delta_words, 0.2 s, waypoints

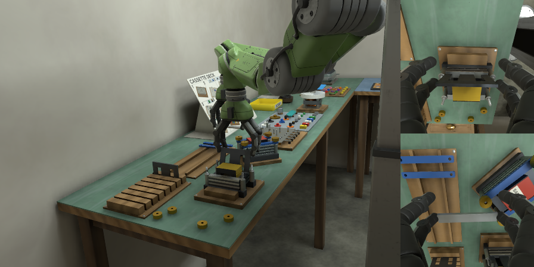R 87 336 1242, 0 100 0, 87 0 -49, 91, tips 18 -54 146, 18 53 146, -18 54 146, -18 -54 146. L 89 349 1007, 0 100 0, 87 0 -50, 90, tips 18 53 146, 18 -53 147, -18 -54 146, -18 53 146. Base. Camera 464, -2 28 96, 100 7 0

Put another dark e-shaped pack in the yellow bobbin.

R right 0 open 1t500500500i500500500m500491501r500510501 L right 8 down 10 away 14 tipaway 0 open 1t500500500i500500500m500512501r500489500 B500500500
